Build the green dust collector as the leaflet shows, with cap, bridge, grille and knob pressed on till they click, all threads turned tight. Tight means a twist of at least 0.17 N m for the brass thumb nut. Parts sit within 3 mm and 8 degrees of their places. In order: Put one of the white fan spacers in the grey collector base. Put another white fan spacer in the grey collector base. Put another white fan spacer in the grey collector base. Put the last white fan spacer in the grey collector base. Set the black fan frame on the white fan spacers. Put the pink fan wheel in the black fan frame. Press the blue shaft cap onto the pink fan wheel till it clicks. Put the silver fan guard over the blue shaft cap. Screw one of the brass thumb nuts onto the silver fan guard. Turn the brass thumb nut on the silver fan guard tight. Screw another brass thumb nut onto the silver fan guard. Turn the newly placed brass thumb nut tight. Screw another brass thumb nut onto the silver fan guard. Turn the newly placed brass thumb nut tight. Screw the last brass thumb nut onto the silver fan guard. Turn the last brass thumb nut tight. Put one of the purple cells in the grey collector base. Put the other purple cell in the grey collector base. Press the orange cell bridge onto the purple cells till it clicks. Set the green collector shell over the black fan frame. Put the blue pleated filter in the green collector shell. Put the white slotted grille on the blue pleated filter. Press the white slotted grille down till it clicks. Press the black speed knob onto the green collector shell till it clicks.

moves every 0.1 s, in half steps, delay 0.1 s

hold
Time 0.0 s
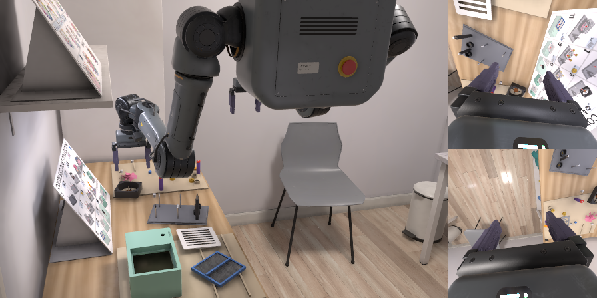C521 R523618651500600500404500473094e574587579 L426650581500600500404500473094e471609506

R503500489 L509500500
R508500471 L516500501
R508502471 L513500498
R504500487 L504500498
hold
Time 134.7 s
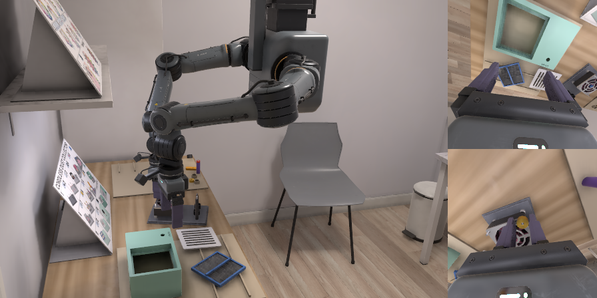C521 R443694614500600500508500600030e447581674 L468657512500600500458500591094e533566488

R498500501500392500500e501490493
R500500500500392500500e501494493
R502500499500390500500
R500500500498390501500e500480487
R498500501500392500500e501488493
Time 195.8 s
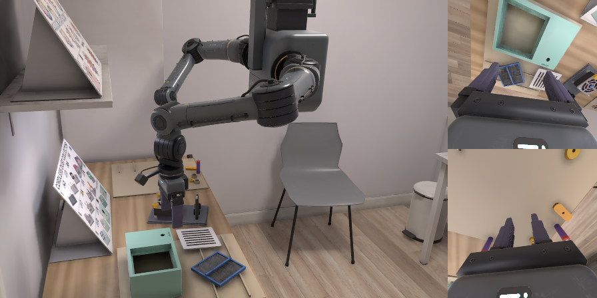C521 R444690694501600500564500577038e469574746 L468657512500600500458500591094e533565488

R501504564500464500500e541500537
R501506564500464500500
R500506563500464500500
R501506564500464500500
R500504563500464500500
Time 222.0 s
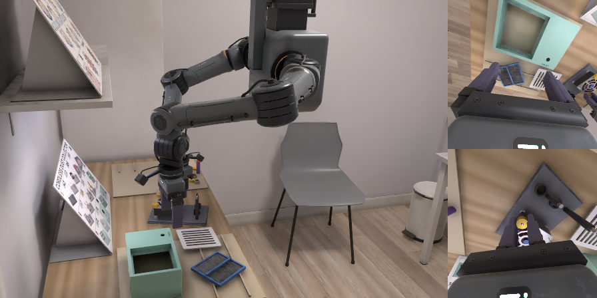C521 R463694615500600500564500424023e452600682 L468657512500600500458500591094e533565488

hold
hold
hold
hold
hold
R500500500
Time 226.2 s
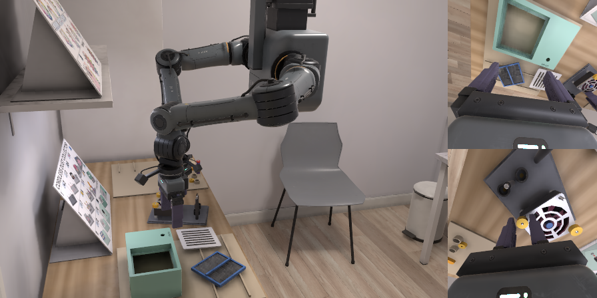C521 R463694615500600501466501406030e447575668 L468657512500600500458500591094e533565488

R500500500500434500500
R500500500500472500500
hold
R500500500500500500495
hold
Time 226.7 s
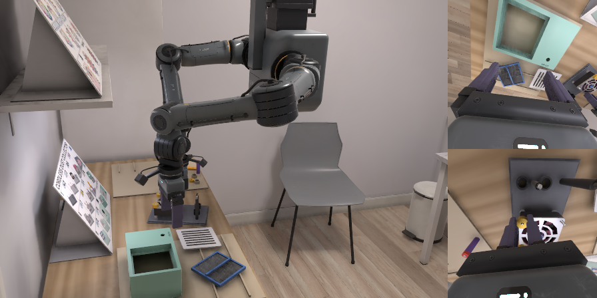C521 R463694615500600500517500402022e448571664 L468657512500600500459500591094e533565488

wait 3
R500500500500546500500
R500500500500592500500
R500500500500608500500
R500498500500610500500
R500498500500610500500
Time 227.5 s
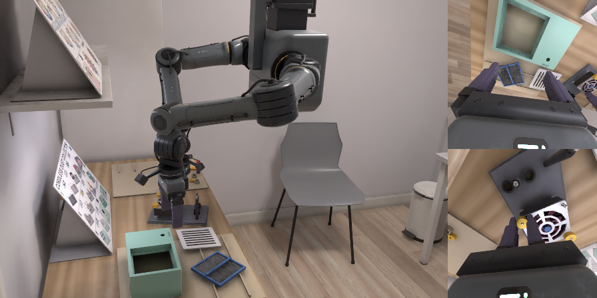C521 R463694615500600501463500407022e447576668 L468657512500600500458500591094e533565488

R500498500500610500500
R499498498500610500500
R499498498500608500500
R499498498500608500500
R499498498500610500500
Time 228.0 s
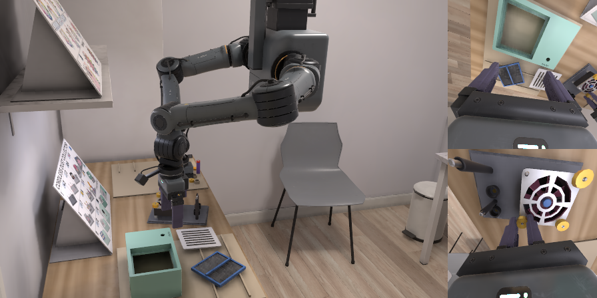C521 R463694615500600501401501486022e448586675 L468657512500600500459500591094e533565488

R499498498500610500500
R499498498500608500500
R499498498500610500500
R499498498500610500500
R499498498500608500500e501506502
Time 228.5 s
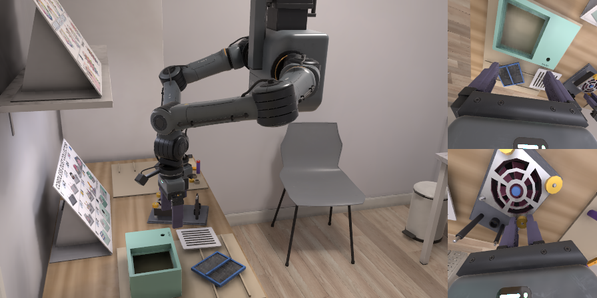C521 R463694615501600500447500585022e451597681 L468657512500600500458500591094e533565488

R499498498500608500500
R499498498500610500500e502502499
R499498498502610499500e501498497
R499498498502608499500e499498498
R500498500500610500500e500502500
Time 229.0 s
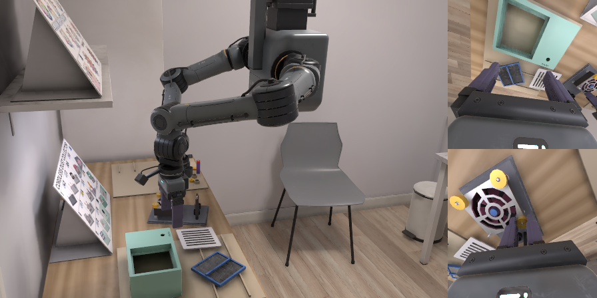C521 R463694615501600500537500593022e451597682 L468657512500600500458500591094e533565488

R500498500500610500500e499498498
R500498500502610499500e500498496
R500498500502610499500e497494495
R500498500500610500500e500500500
R500498500500608500500e499498498
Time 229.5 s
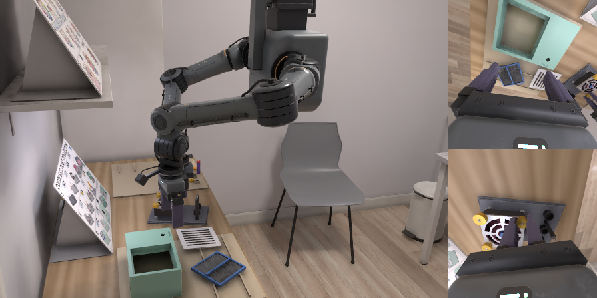C521 R463694615500600500599500515022e451597681 L468657512500600500458500591094e533565488

R500498500502608499500e502502499
R500498500502610499500e500498496
R500498500500604500510e500500500
R500498500500566500508
R500498500500526500500
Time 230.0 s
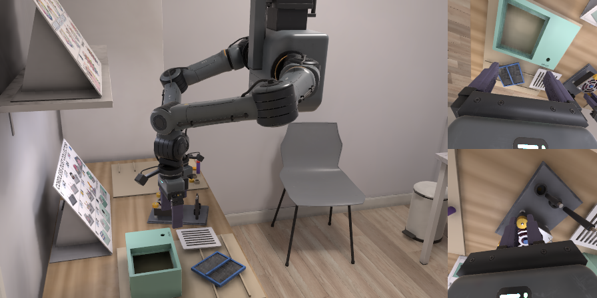C521 R463694615500600500564500423022e451597681 L468657512500600500458500591094e533565488

R500498500500508500500
hold
hold
hold
hold
R500500500500454500500
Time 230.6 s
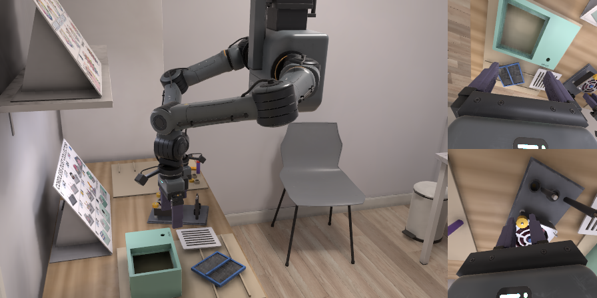C521 R463694615500600500554500416030e451598682 L468657512500600500458500591094e533565488

R500502500500406500500
R500500500500390500500e490468485
R500500500500392500500
R500500500500392500500
R500500500500390500500e491466482
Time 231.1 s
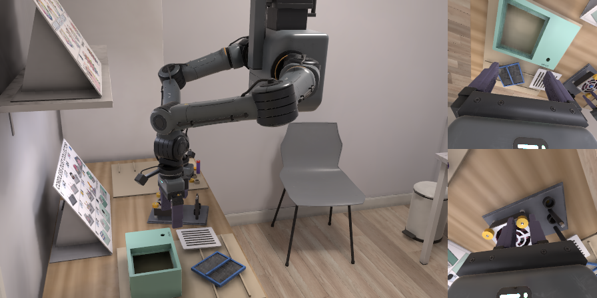C521 R463694615500600500600500498030e449591678 L468657512500600500459500591094e533565488

R499498498500390500500
R500498500500390500500
R501500502499392498500e495468482
R500500500500392500500
R499500498500390500500e498464474
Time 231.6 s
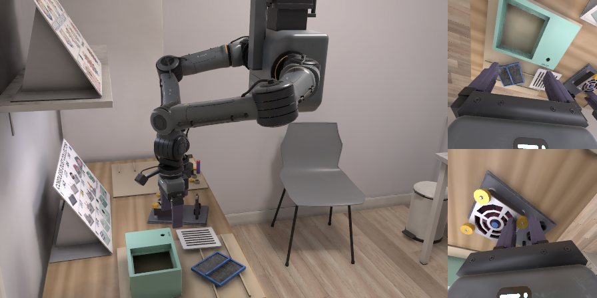C521 R463694615500600500552500585030e447581673 L468657512500600500459500591094e533565488

R500500500500390500500
R499498503500392500500e499480489
R501500502499392498500e500500500
R500500500499390498500e500502500
R500500500498390501500e500502500
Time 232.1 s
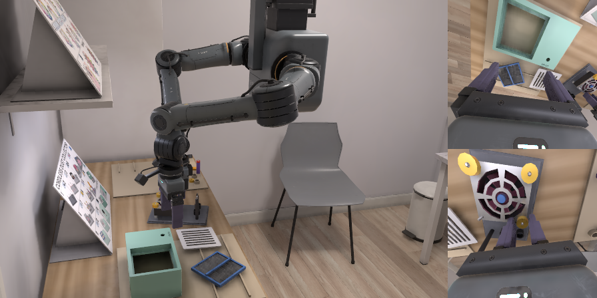C521 R463694615501600500462500593030e447577670 L468657512500600500459500591094e533565488

R500500500498390501500e500500500
R500500500500390500500e501498497
R499500498500390500500e501500497
R500500500500392500500e500506504
R501500502500392500500e500500500
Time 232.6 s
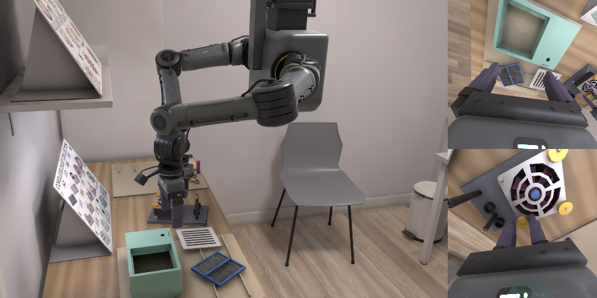C521 R463694614500600500401500513030e447577669 L468657512500600500458500591094e533565488

R500500500500390500500e500500500
R499500498500390500500e499494498
R500500500500390500500e499494498
R500500500500390500500
R500500500500396500487
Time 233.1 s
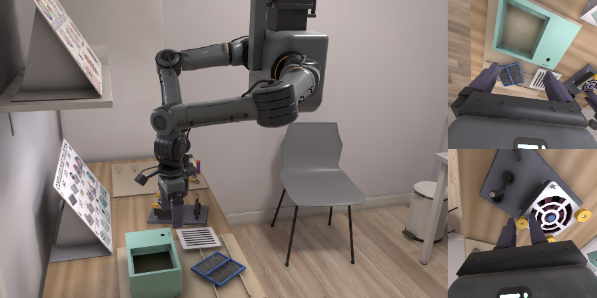C521 R463694615500600500447500415030e447575668 L468657512500600500458500591094e533565488

R500500500500422500500
R500498500499452498500
R500500500500476500500
hold
R500500500500500500500
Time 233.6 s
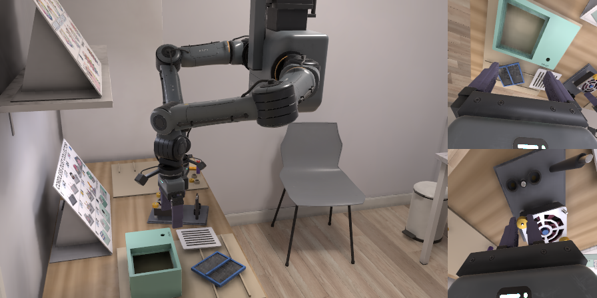C521 R463694615500600500487500401022e448572665 L468657512500600500458500591094e533565488

R500500500500502500492
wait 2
R499500498500542500500
R499500498500586500504
R500500500500602500500
R500500500500602500500
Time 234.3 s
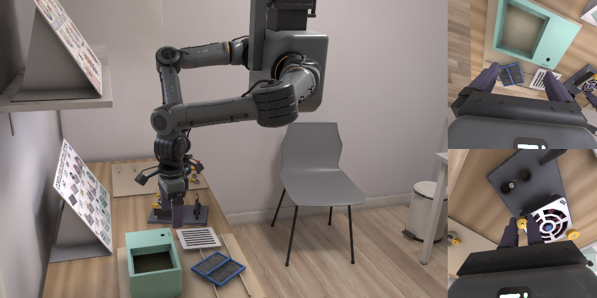C521 R463694615500600500447500415022e447577669 L468657512500600500459500591094e533565488

R500500500500600500500
R500500500500600500500
R500500500500600500500
R500500500500602500500
R500500500500602500500
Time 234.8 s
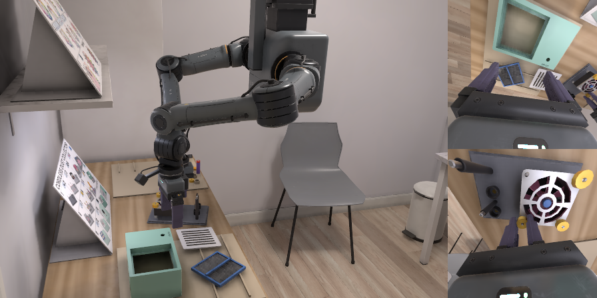C521 R463694615500600501400500495022e448586675 L468657512500600500458500591094e533565488

R500500500500600500500
R500500500500600500500
R500500500500602500500
R500498500500602500500
R500498500500602500500e508522512
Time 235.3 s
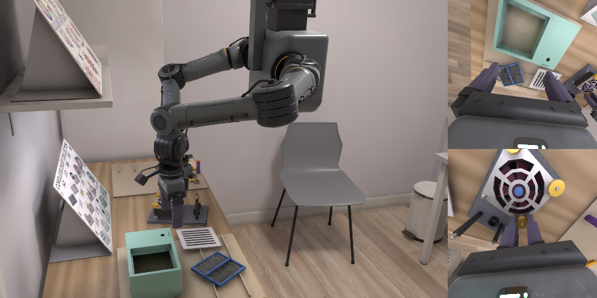C521 R463694615500600500432500573022e449593679 L468657512500600500458500591094e533565488

R500498500500600500500
R500498500500600500500e503508505
R502498499500602500500e501504502
R502498499500602500500e499498498
R502498499500602500500e500500500
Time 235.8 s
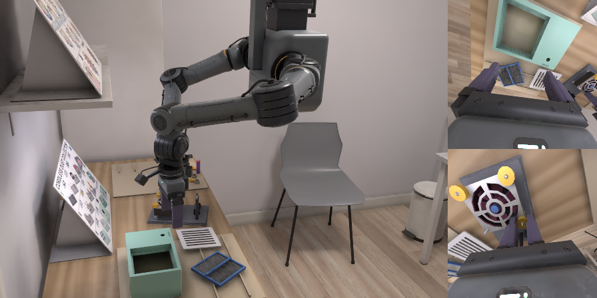C521 R463694615500600500522500598022e451597681 L468657512500600500459500591094e533565488

R502498499500602500500e501504502
R502498499500602500500e500500500
R499498498500602500500e500498500
R499498498500602500500e499496498
R499498498500604500492e500500500
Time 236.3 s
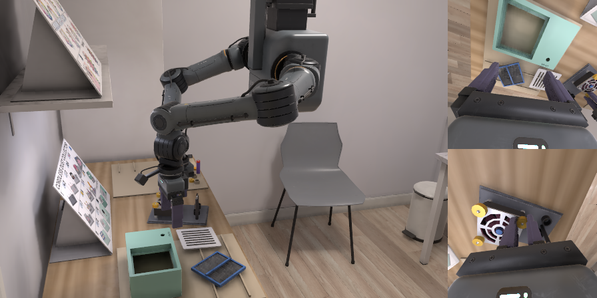C521 R463694615500600500596500529023e451597681 L468657512500600500458500591094e533565488

R500500500500604500490e499498498
R498500501500596500490
R501500502500560500490
R501500502
hold
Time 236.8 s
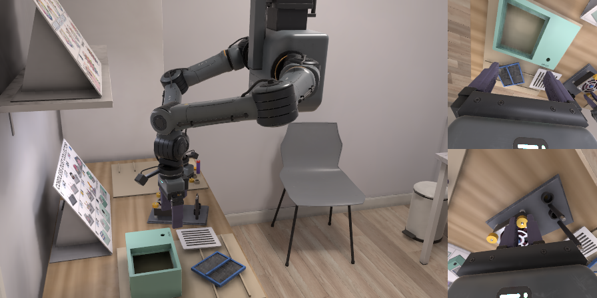C521 R463694614500600500591500458022e451598682 L468657512500600500458500591094e533565488

hold
hold
hold
hold
R500500500500504500512
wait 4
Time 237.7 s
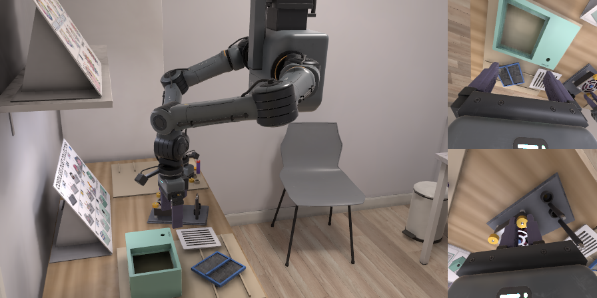C521 R463694614500600500590500456034e452599682 L468657512500600500459500591094e533565488

hold
hold
hold
R501482502e489474497
R501466506500496500497e483454497
R501468520500484500500e485460514
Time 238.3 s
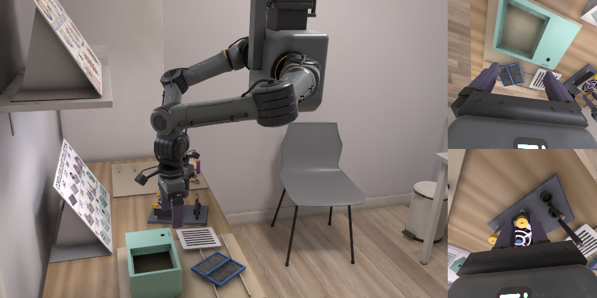C521 R463692615500600500590500456034e451596682 L468658512500600500459500591094e533565488

R505480536502472499500
R505494545502466499500
R503502546500464500500
R504506547500464500500
R506508546500466500500
